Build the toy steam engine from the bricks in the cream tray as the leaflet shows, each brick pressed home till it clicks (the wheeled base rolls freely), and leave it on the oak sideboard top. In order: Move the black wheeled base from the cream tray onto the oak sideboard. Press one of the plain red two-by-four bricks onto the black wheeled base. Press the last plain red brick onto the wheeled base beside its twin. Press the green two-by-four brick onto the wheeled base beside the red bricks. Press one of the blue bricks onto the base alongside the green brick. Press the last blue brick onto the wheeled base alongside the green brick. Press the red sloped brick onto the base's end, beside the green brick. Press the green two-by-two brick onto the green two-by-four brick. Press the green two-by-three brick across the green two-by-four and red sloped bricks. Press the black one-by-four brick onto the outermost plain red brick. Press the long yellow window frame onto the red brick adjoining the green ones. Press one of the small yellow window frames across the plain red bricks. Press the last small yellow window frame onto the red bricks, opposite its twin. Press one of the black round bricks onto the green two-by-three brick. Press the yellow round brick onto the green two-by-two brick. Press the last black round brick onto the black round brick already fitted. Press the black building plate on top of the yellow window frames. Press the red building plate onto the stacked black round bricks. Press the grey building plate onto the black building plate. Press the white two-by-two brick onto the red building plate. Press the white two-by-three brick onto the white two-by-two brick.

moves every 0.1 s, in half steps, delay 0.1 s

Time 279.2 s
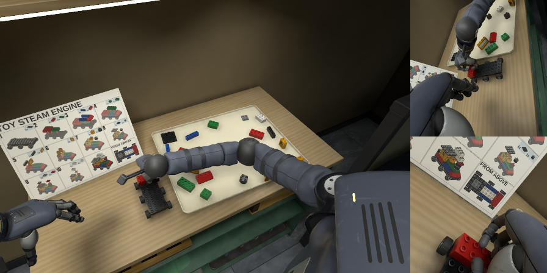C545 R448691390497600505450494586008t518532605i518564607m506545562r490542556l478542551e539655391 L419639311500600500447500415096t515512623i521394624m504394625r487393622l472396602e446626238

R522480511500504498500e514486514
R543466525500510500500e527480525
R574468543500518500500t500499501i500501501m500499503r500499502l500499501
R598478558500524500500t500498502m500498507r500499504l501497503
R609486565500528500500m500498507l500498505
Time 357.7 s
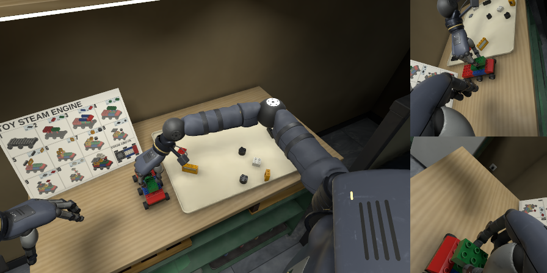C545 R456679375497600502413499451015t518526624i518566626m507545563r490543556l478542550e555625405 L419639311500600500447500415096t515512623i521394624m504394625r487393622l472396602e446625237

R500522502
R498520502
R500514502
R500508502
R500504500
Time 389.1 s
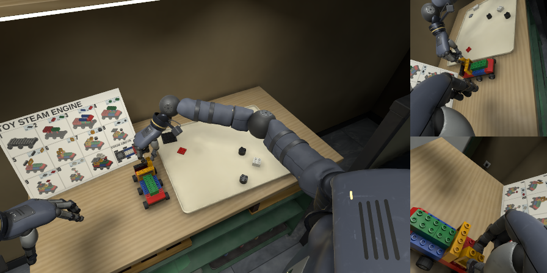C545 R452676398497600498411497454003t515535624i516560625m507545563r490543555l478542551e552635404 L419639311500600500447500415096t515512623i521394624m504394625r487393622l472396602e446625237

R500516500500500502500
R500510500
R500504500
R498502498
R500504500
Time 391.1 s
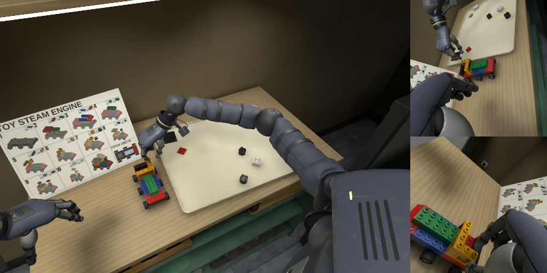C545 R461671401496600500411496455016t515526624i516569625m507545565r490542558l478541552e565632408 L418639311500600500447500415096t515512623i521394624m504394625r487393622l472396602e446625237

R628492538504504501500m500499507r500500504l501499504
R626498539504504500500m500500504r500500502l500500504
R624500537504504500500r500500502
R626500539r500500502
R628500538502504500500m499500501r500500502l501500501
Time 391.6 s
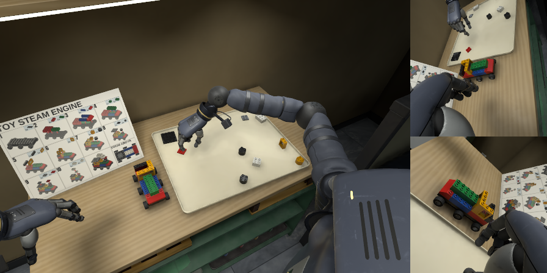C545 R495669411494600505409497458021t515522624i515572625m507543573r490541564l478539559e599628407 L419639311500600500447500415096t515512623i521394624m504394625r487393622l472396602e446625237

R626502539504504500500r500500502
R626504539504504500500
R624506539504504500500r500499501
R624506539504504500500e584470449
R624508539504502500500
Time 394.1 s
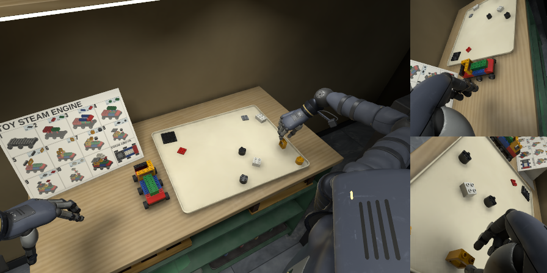C545 R590687441494598517406500467011t515527624i516564626m506543574r490540566l479539560e646617376 L419639311500600500447500415096t515512623i521394624m504394625r487393622l472396602e446625237

R500522500t500503500i500495500
R500516500t500503500i500494500
Rt500504500i501494500
Ri500497500
Rt500505499i501493498m500500499
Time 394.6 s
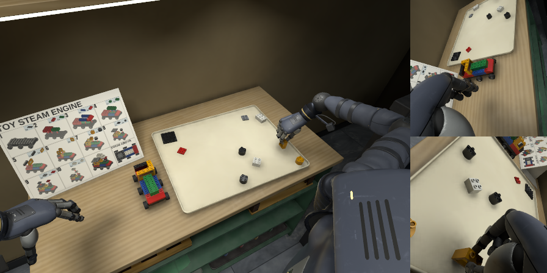C545 R590691441494598517406500467006t515531624i516558626m506543574r490540566l479539560e646618377 L419639311500600500447500415096t515512623i521394624m504394625r487393622l472396602e446625237

Rt501512496i502486494m501500497r500500497l500500497
Rt502518494i504481492
Ri503483493m500500497r500500497l501500497
R498494498t502519494i502482493m500500497r500500497l501501497
R487468496m500500497
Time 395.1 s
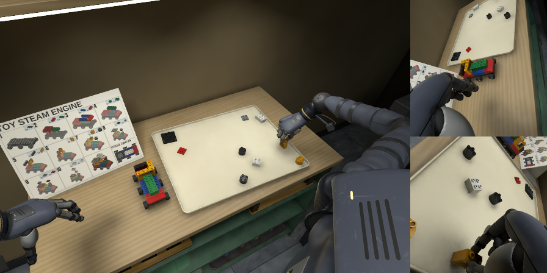C545 R589690441494598517406500467004t514531624i516556625m506543570r490540562l479539556e646618377 L419639311500600500447500415096t515512623i521394624m504394625r487393622l472396602e446625237

R473440491498498500500m500500497r500500497l500500498
R441426483496498499500m500500497r500501497l500500498
R412424473496498499500
R391436467496496499500t503519494m500500497r500501498l500501498
R383450464494496499500
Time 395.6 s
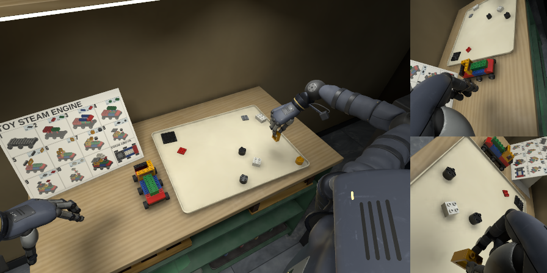C545 R571672435495599514406500465004t514531624i516556626m507544566r490541558l479540553e643614380 L419639311500600500447500415096t515512623i521394624m504394625r487393622l472396602e446625237

R381460465494496497500
R379466465494496497500m500501498r500501499l500501499
R376472463494496499500
R374478461494496499500
R376482461494498499500r499501499
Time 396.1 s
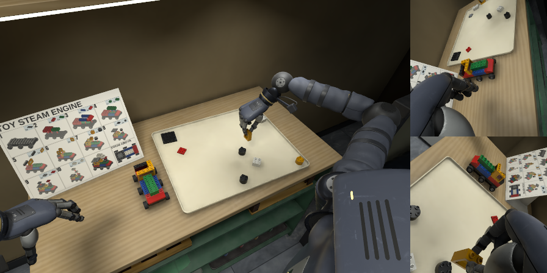C545 R538664425498600507408501461004t515532624i516556626m507545563r490542557l478542551e628618394 L419639311500600500447500415096t515512623i521394624m504394625r487393622l472396602e446625237

R374484461494498499500
R374486461494496499500
R374488461494496499500
R374492461496496499500e383528535
R374496461496496499500
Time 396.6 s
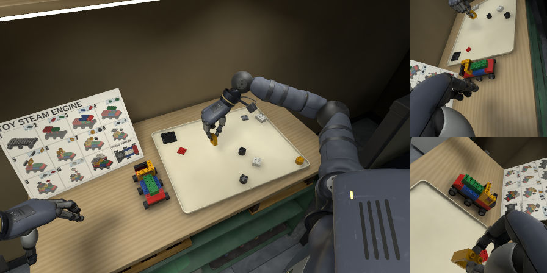C545 R503661414500600501409500458004t515532624i516556626m507545563r490542556l478542551e599628407 L419639311500600500447500415096t515512623i521394624m504394625r487393622l472396602e446625237

R374496461496496499500
R374500461494498497500
R374504461494498497500
R374508461496496499500t504519494
R374510461496496499500e373498469
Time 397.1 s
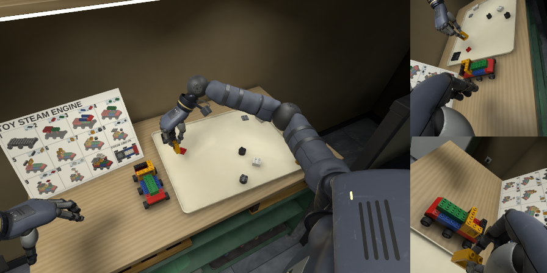C545 R469661404503600495411501455004t515532624i516556626m507545563r490542556l478542551e563632407 L419639311500600500447500415096t515512623i521394624m504394625r487393622l472396602e446625237

R376516463496496499500e376496457
R387522468496498500500e387496452
R404528472496498500500
R435528482498498500500
R467528490
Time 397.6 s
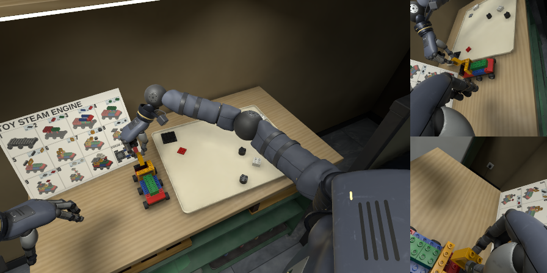C545 R441667395505599491412500452004t516532624i516557626m507545563r490542556l478542551e533631394 L419639311500600500447500415096t515512623i521394624m504394625r487393622l472396602e446625237

R488518500
hold
hold
hold
R500510498500498502500
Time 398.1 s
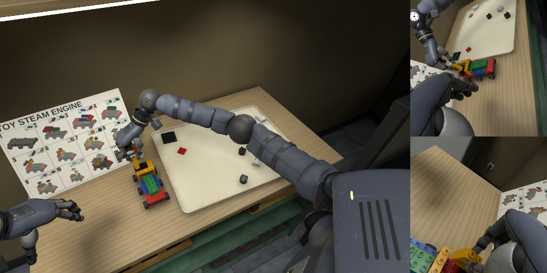C545 R439669395505599491412500452004t516532624i516557626m507545563r490542556l478542551e532631393 L419639311500600500447500415096t515512623i521394624m504394625r487393622l472396602e446625237

R501518496498496502500
R502518498
R502514498
R502514498
R502512498
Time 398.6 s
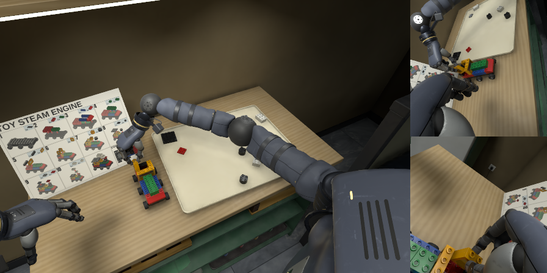C545 R439674394504599490413499451004t516532624i516557626m507545563r490542556l478542551e532634393 L419639311500600500447500415096t515512623i521394624m504394625r487393622l472396602e446625237

hold
Rt501518494
hold
hold
R502500498507500505500
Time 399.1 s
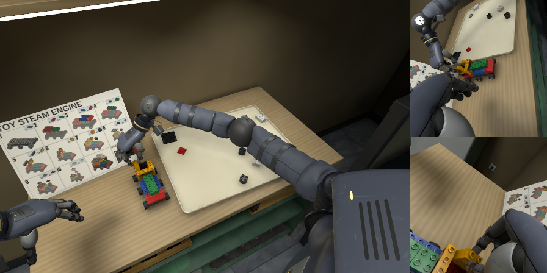C545 R439674394504599490413499451004t516532624i516557626m507545563r490542556l478542551e533635393 L419639311500600500447500415096t515512623i521394624m504394625r487393622l472396602e446625237

R503502496513500508500
R505502493517500508500
R505502491517500508500
R506504487522500511500
R508506485526500515500
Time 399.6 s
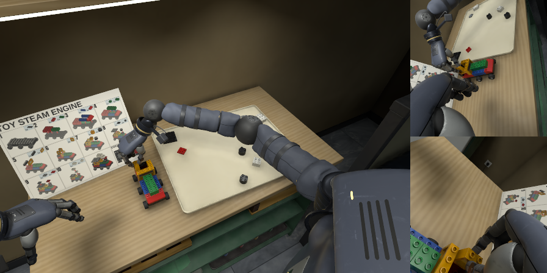C545 R440675393496600507413499451004t516532624i516557626m507545563r490542556l478542551e540636398 L419639311500600500447500415096t515512623i521394624m504394625r487393622l472396602e446625237

R507512489518500512500
R504518498
R500516502
R500510502
R498504498
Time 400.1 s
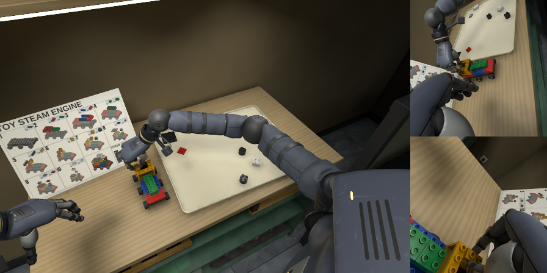C545 R441678392490598515413499451004t515532624i516557626m507545563r490542556l478542551e544638400 L419639311500600500447500415096t515512623i521394624m504394625r487393622l472396602e446625237

hold
R500506500
R500508502
R502512502
R502518500
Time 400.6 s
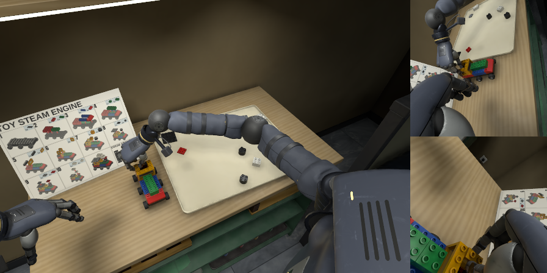C545 R441679392490598515413499451004t515532624i516557626m507545563r490542556l478542551e544638399 L419639311500600500447500415096t515512623i521394624m504394625r487393622l472396602e446625237

R502516500
hold
hold
hold
R500506502t501509498i501491497
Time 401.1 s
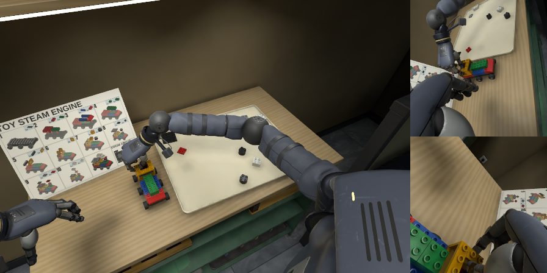C545 R441680391490598515413498451004t515532624i516557626m507545563r490542556l478542551e544639399 L419639311500600500447500415096t515512623i521394624m504394625r487393622l472396602e446625237

R500500500t501500500i500499500e502490502
R500500500t500498500i500501500
R500500502t500498500i500502500
Rt500497500i500503500
R500494500t500494500i499509499m500500502r500499502l500499501
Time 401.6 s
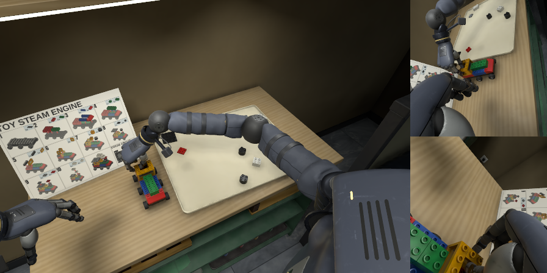C545 R441679392491598515413499451008t515529624i516560626m507545563r490542556l478542551e544637400 L419639311500600500447500415096t515512623i521394624m504394625r487393622l472396602e446625237

R498474500t500496500i499509499m500497504r501497503l500500503
R498456500t499500500i500506500m500499507r500499506l500499503
R500456500502500500500t500502500i500501500m500500504r500499504l501498506
R502468498m500500503r500500503
R502484500m500500502r500500502l500500503
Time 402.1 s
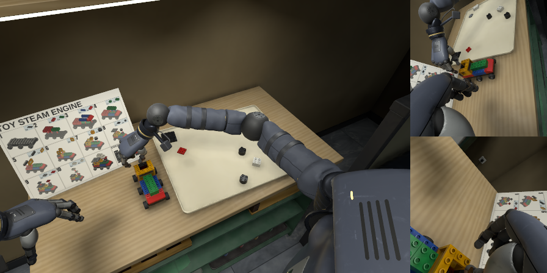C545 R441671392491598515413499451014t515527624i515568625m507543569r490540562l478539557e543634400 L419639311500600500447500415096t515512623i521394624m504394625r487393622l472396602e446624237

Rr500500502l500500502
Rm500500502r500500502
Rm500500502r500500502
Rr500500502
Rt500496501i499505501
Rt500484502i499518502m499501501
Rt500471501i500528501m499501502
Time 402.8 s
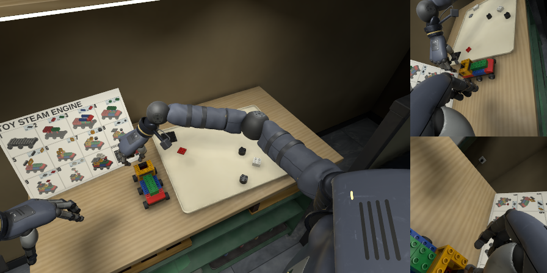C545 R441670392491598515413499451017t515525625i515571626m507543572r490540566l478539559e543633400 L419639311500600500447500415096t515512623i521394624m504394625r487393622l472396602e446625237

Rt500468498i500528498
Rt500477496i501520496m500500501
Rt500488497
hold
hold
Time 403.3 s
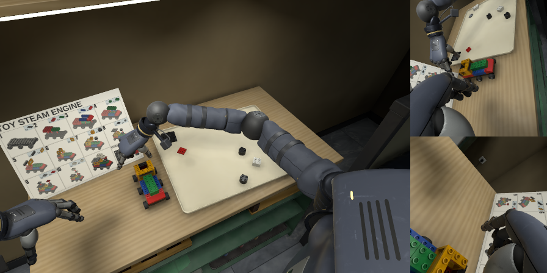C545 R441670392491598515413499451071t515488623i515605624m506544574r490540566l478539559e543633400 L419639311500600500447500415096t515512623i521394624m504394625r487393622l472396602e446625237

R518492500498498500500t500509501i500496501
R540486501498494500500t500516501i500488502
R561490502496490499500t500515499i500488501
R575498503496486499500t500511494i500487495
R581504504496484499500t501511486i500489489
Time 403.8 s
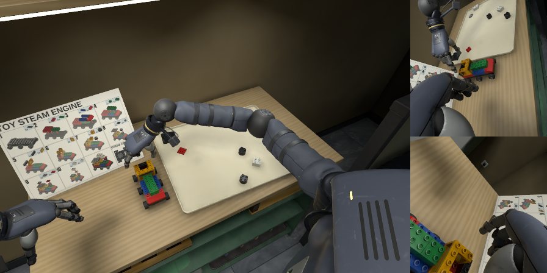C545 R450668392490599513416498446049t515504623i515593625m506544574r490540566l478539559e554634404 L419639311500600500447500415096t515512623i521394624m504394625r487393622l472396602e446625237

R581506504496484499500t501510485i501487483
R581508502496486497500t501511489i501489488e571496517
R579510502494486497500t501512495i501490494
R579510504494486497500i501491499
R581512504496486497500t500503499i500494499
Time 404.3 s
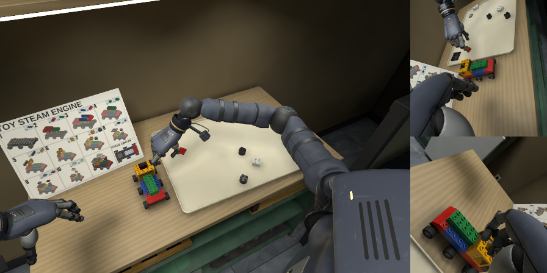C545 R472670392490599508424497435021t517522607i517573608m506544574r490540566l478539559e573634409 L419639311500600500447500415096t515512623i521394624m504394625r487393622l472396602e446625237

R579512504496484499500i501495500
R579512502496484497500
R579512502496486497500t500502500i500498500
R579514502496486497500t501504500
R579516504496486497500t500502500i500497499
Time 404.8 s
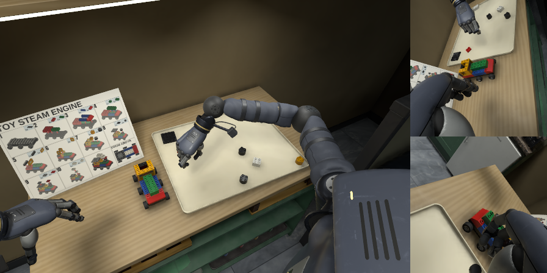C545 R494674393491600503434496425016t517525606i517567608m506543574r490540566l478539559e592633408 L419639311500600500447500415096t515512623i521394624m504394625r487393622l472396602e446625237

R579516504496486497500t500502500i500500499
R579516502496486497500t500501499i500498499
R577516502496486497500t500501500i500501500
R577518502496486497500
R577520502496486497500
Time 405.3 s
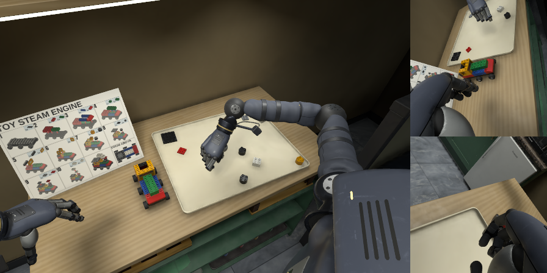C545 R516678394493600498444495417012t517528606i518566607m506543574r490540566l478539559e609628404 L419639311500600500447500415096t515512623i521394624m504394625r487393622l472396602e446625237

R577522502496486497500
R575522503498486496500
R569524503498488496500
R559524503498490496500
R540522501498492498500
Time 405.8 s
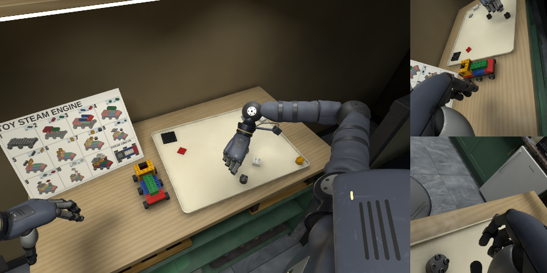C545 R536684394496600495454493411012t517528606i518566607m506543574r490540566l478539559e620621399 L419639311500600500447500415096t515512623i521394624m504394625r487393622l472396602e446625237

R522518501
R508510501500498498500
hold
hold
hold
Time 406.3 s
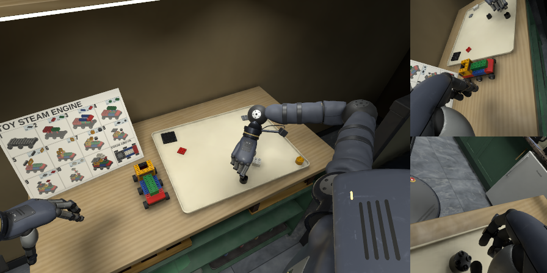C545 R540688394497600494457493410012t517528606i518566607m506543574r490540566l478539559e621620399 L419639311500600500447500415096t515512623i521394624m504394625r487393622l472396602e446625237

R502520500
R502538498500502500500
R500540498
R500532500
R500522500
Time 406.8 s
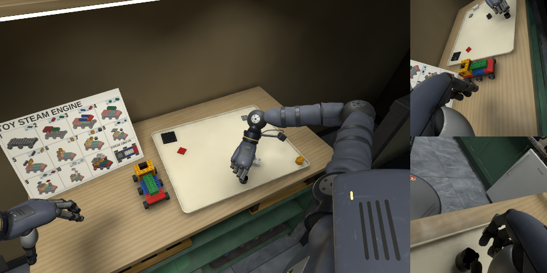C545 R540695394497600494456493410012t517528606i518566607m506543574r490540566l478539559e619621400 L419639311500600500447500415096t515512623i521394624m504394625r487393622l472396602e446625237

R500514500
R500508500
hold
hold
hold
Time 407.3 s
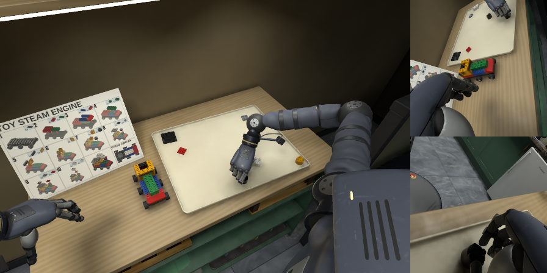C545 R540697394497600494456493410012t517528606i518566607m506543574r490540566l478539559e619622400 L419639311500600500447500415096t515512623i521394624m504394625r487393622l472396602e446625237

Rt500505500i500496501
hold
Ri500495500
Ri501494500
Rt501500499i501497498
Rt501503497i501494496m500500497r500500497l501500498
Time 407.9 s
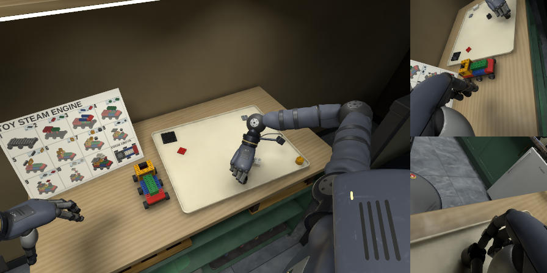C545 R540697394497600494456493410007t517531607i518562609m506543574r490540566l478539559e619622400 L419639311500600500447500415096t515512623i521394624m504394625r487393622l472396602e446625237

Rt501505497i501494496
R496498499t500503498i500497498m500500497r500500497l501501497
R475482493498504500500t500502499m500500497r500500497
R448464486500510500500m500500497r500500497l500500498
R419458480500518500500m500500497r500500497l500500498
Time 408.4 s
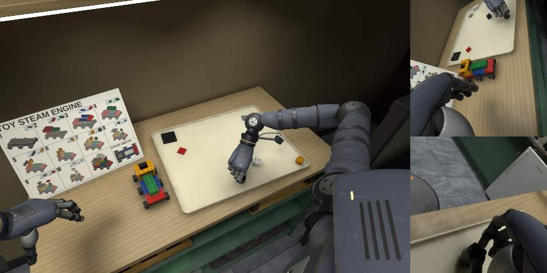C545 R535694393497600494453493412007t518531606i518563608m506543569r490540561l479540556e617624401 L419639311500600500447500415096t515512623i521394624m504394625r487393622l472396602e446625237

R398460474500524500500m500500497r500501498l500500498
R390462471500524500500
R386464472500524502500m500501498r500501499l500501498e428528523
R385468470500526502500t500503498i501496498m500501498r500501498e422522520
R385470470500526502500t500504498i501495498m500501498e413528515
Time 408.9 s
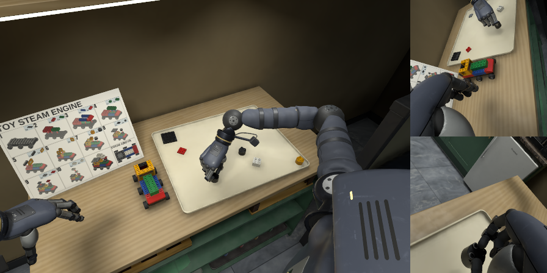C545 R505684386496600494435493425008t518531606i518563608m506544565r490541559l478541553e599632407 L419639311500600500447500415096t515512623i521394624m504394625r487393622l472396602e446625237

R385474470500526500500i501494498r500501498l500501499e411524511
R386478472500526500500t500505497i501494497m500500499l500501499
R384478472500526502500t500506497i501493497m500500499r499501499
R385482470500526502500r499501499l500500499
R394488473502524500500t500508496i502491496
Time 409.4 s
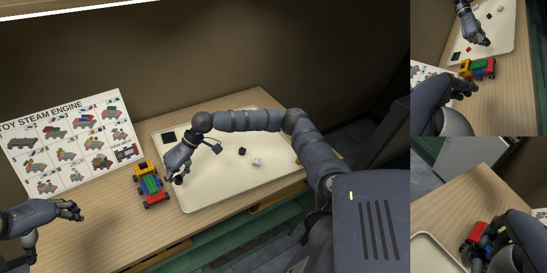C545 R473677378495600495419493442008t518531606i518562608m506545563r490542557l478542551e572637408 L419639311500600500447500415096t515512623i521394624m504394625r487393622l472396602e446625237

R406496477502522500500
R434504484502516502500
R461512491500510502500
R483510496
Rt500505498i501493497
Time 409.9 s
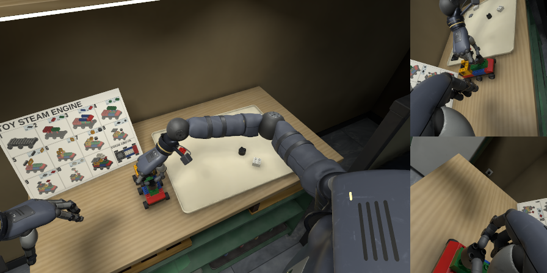C545 R457678374494600496412493453008t518531606i518562608m506545563r489543556l478542551e557638405 L419639311500600500447500415096t515512623i521394624m504394625r487393622l472396602e446625237

Rt499503498i500495498
Rm500500501r500500501l501500501
R500502500
R500508502502496500500
R500512504502494500500
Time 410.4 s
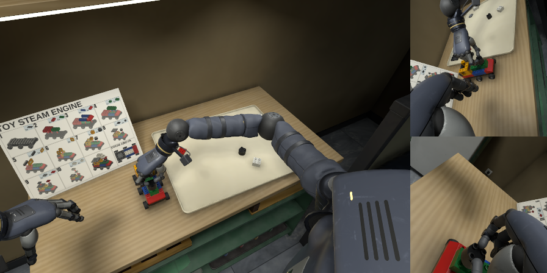C545 R457679374494600497412493452008t517531606i518562609m506545564r490543557l478542552e557639405 L419639311500600500447500415096t515512623i521394624m504394625r487393622l472396602e446625237

R500512504
R502508502500498498500
R500504500
R498504498500500500500t500504498m500500501r500500501l500499501
R500506500i501494497r501500500
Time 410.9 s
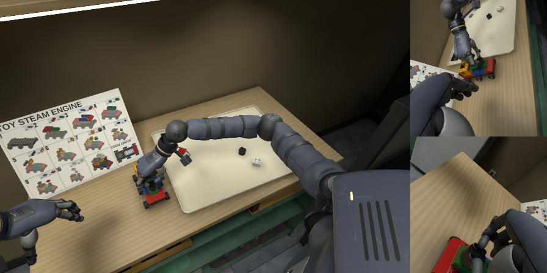C545 R457680374495600497413494450008t517531606i518563609m506545564r490543557l478541552e557639405 L419639311500600500447500415096t515512623i521394624m504394625r487393622l472396602e446625237

R502508500t500505498i501493497m500500499r500500499l500500499
R502518502t500506498i501492496
R502526502
R502526502t501507497i502490495
Ri502490496r500501499
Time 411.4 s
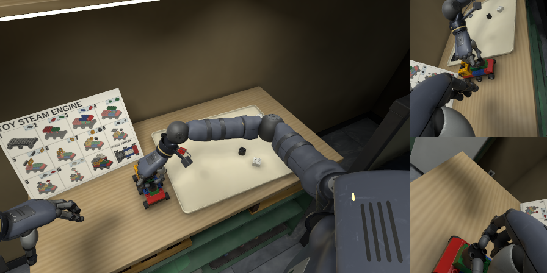C545 R457681374493600497413493450008t517531605i518563608m506545563r490543557l478541551e558640405 L419639311500600500447500415096t515512623i521394624m504394625r487393622l472396602e446625237

Rm500500499
Rt500507498
R502520502t500505498i501492497
R500510502t500502499i500497499
R500502500500500500500t500499500i500501500m500500501
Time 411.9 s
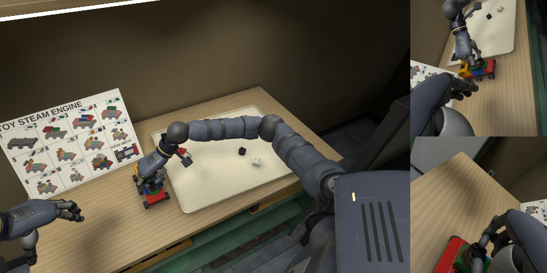C545 R457681374494600497413493450008t517531605i518563608m506545562r490543556l478541551e557640405 L419639311500600500447500415096t515512623i521394624m504394625r487393622l472396602e446625237

R500500500500500500500t500497500i500502500
Rt500497500i500503500
R500498498
R502496500500500498500
R521482507500506498500m500499503r500499502l500499501e521480509
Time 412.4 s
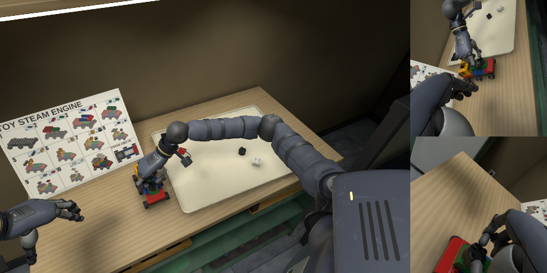C545 R458681374495600497413494450012t517528605i518566608m506545563r490543556l478541551e557640405 L419639311500600500447500415096t515512623i521394624m504394625r487393622l472396602e446625237

R544472515500514500500m500499506r500499504l501497503
R580474524500522502500t500499501m500499507l501498505
R607486531500530500500m500500506r500500504
R617494536500534500500m500500504r500500503
R615498536500534500500m500500503r500497504l500500502
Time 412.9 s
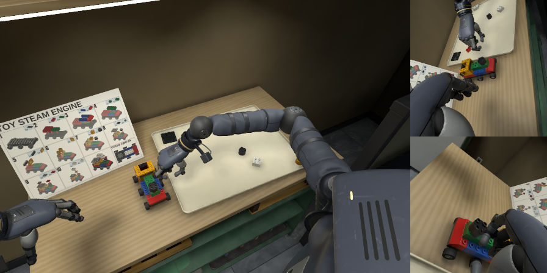C545 R480676381493600498404493471013t517527606i518566608m506543572r490542562l479539556e583634409 L419639311500600500447500415096t515512623i521394624m504394625r487393622l472396602e446625237

R615502536498534500500r500498504
R615504534498534498500l500500502
R615504534500534498500r500500502
R615504536500534500500l501500502
R615504536500534500500
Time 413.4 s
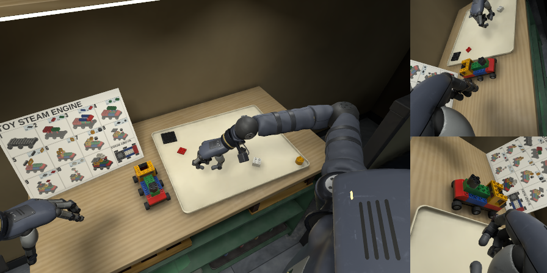C545 R512677391492600500400492504013t517527606i518566608m506543574r490540566l478539559e618622400 L419639311500600500447500415096t515512623i521394624m504394625r487393622l472396602e446625237

R615506536500534498500e608450428
R615506536500534498500e600454417
R615506536500534500500e591454408
R615508536500532498500
R615508536500532498500
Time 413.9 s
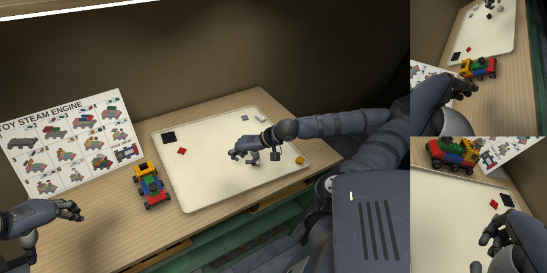C545 R543679401493600502407493535013t517527606i518566608m506543574r490540566l479539559e645609377 L419639311500600500447500415096t515512623i521394624m504394625r487393622l472396602e446624237

R615510534500534500500
R613510534500534500500e543470408
R615512536500534498500e534476415
R615512536500534498500e523478425
R615514536500534500500
